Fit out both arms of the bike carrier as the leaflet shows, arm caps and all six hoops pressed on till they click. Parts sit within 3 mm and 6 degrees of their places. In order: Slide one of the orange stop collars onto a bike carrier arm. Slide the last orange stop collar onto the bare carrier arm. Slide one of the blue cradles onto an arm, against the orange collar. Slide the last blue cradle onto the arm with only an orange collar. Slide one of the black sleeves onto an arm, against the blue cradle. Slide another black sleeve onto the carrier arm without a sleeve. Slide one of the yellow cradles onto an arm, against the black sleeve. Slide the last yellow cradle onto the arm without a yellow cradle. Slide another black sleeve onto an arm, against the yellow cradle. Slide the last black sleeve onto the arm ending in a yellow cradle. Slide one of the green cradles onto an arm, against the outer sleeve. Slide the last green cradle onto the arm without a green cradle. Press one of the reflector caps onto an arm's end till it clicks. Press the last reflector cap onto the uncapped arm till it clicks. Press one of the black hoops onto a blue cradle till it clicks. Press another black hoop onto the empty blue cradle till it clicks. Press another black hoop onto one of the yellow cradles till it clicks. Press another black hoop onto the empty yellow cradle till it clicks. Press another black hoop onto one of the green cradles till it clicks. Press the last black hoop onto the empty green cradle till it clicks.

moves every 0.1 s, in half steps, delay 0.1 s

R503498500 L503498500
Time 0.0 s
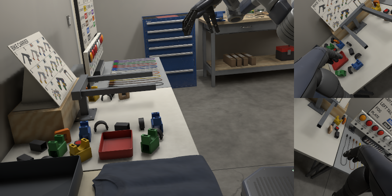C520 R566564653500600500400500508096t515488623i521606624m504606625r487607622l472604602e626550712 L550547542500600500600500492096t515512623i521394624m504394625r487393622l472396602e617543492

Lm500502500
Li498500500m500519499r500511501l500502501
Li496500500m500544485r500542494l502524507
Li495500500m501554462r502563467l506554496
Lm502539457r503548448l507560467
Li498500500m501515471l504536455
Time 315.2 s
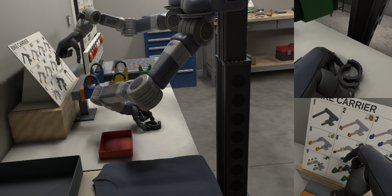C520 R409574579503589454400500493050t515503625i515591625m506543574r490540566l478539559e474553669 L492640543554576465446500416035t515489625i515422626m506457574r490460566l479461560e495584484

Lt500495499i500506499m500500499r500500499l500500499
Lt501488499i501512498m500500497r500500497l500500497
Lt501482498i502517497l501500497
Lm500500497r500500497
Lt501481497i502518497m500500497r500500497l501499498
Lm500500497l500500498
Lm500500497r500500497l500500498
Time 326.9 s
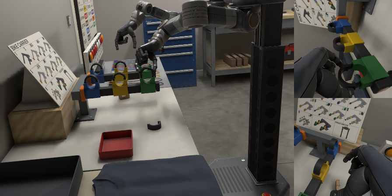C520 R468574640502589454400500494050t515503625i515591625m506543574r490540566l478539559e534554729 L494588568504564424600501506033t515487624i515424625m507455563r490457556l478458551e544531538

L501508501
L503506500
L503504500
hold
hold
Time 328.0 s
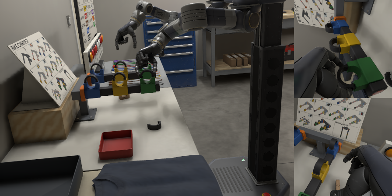C520 R469573641502589454400499494050t515503625i515591625m506543574r490540566l478539559e534554729 L494591568503564423600502507032t510486624i513424625m507455563r490457556l478458551e543534539

L503532497
L503532494
L503526494
L503514494e503498497
L503500494e506488495
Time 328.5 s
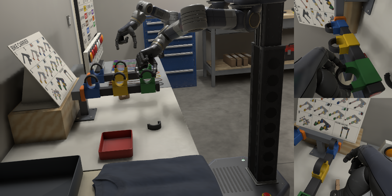C520 R469574641502589454400500494050t515503625i515591625m506543574r490540566l478539559e534554729 L494592568503563423600503507033t507487624i513424625m507455563r490457556l478458551e543535539

L503492494
L504486496
L506488497t505467492
hold
Lt501467493
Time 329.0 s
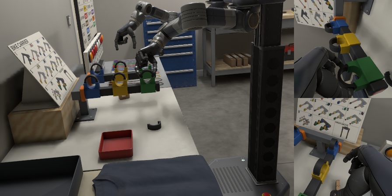C520 R468574640502589454400500494050t515503625i515591625m506543574r490540566l478539559e534554729 L494591568504565424600500506032t513487624i515424625m507455563r490457556l478458551e544533538

hold
Lt500476495i503524494
L503498500t500492499i501508499
L503500500t500501500i499499500
Lt500502500i499498500
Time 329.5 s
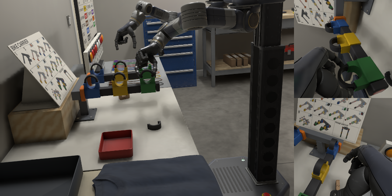C520 R468574640502589454400500494050t515503625i515591625m506543574r490540566l478539559e534554729 L494591567504564424600501506034t513488624i516423626m507455563r490457556l478458551e544533538

Lt500503500i499497500
Lt500503500i500496500
Lt501509500i500489500m500501505r500502504l500502504
Li500490500m500502507r500501503l500501503
Lt501505500m500501508r500502506l501502505
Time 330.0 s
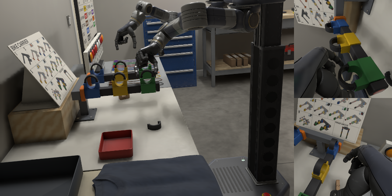C520 R468574640502589454400500494050t515503625i515591625m506543574r490540566l478539559e534554729 L494591568504564424600501506048t514497624i515412626m507457567r490458559l478459554e544533538

Lt501501500m500500506r500501504l501500503
L503494506m500499504r500500504l500500503
L502482517r500500502l500500502
L499460517t500499500m500500501r500500502
L499432501r500500502e510464499
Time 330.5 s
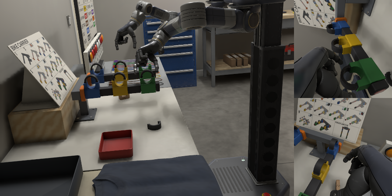C520 R468574640502589454400500494050t515503625i515591625m506543574r490540566l478539559e534554729 L494586570504564424600501506050t515498624i515410626m507456573r490459564l478460558e543531540

L502426470m500500501r500500502l501500501e532456476
L505440432r500501501e553478448
L505458405e565518429
L505472394l500501501e570542426
L507486393e576536435
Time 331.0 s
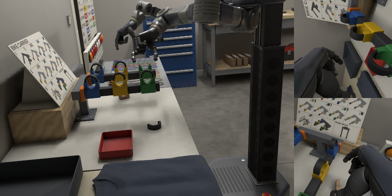C520 R468574640502589454400500494050t515503625i515591625m506543574r490540566l478539559e534554729 L494572552504565424600501506049t515497624i515410626m506456574r490460566l479461559e558530525

L509494393
L511498394
L512502396e579528459
L512504396e576526467
L512506399e573514476
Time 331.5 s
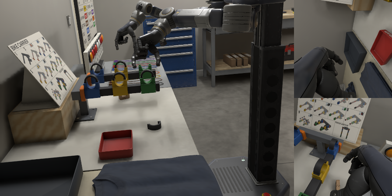C520 R468574640502589454400500494050t515503625i515591625m506543574r490540566l478539559e534554729 L496572522504565424600501506049t515497624i515410626m506456574r490460566l479461560e581536512

L509506415e559508484
L506504442
L504502469
L503498489
hold
